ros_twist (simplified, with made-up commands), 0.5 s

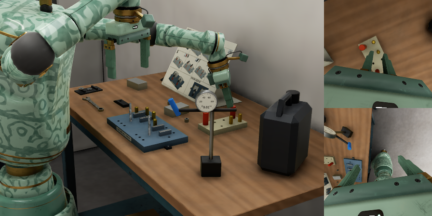R 397 -334 333, -1 0 -100, -61 -79 0, 110. L 691 74 95, 30 -2 -95, -9 -100 -1, 26. Base. Camera 525 -1628 716, -3 93 -35, 100 3 -1

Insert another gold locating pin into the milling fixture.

right_twist: {linear: {x: 0.000, y: 0.000, z: 0.000}, angular: {x: 0.00, y: 0.00, z: 0.00}}
right_gripper: {position: 0.110}
left_twist: {linear: {x: 0.001, y: -0.004, z: -0.028}, angular: {x: -0.01, y: -0.01, z: 0.01}}
left_gripper: {position: 0.026}
cmd_vel: {linear: {x: 0.000, y: 0.000}, angular: {z: 0.000}}
